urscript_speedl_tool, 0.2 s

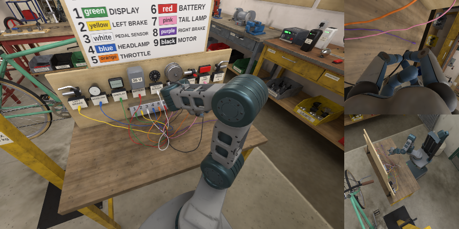R 168 507 560, 52 77 38, 85 -46 -24, 2, tips 0 -10 157, 21 0 157, 0 11 156, 23 0 98. Base. Head -27 43. Camera 671, 0 69 73, 100 0 0

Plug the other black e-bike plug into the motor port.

speedl(in_tool([0.064, -0.075, -0.067, 0.04, 0.46, -0.52]), a=5)
rq_move(254)
set_thumb([0.000, 0.000, 0.000])
set_index([0.000, 0.000, 0.000])
set_middle([0.000, 0.000, 0.000])
set_ring([0.000, 0.000, 0.000])
set_base([0.000, 0.000, 0.00])
set_head([0.00, 0.00])
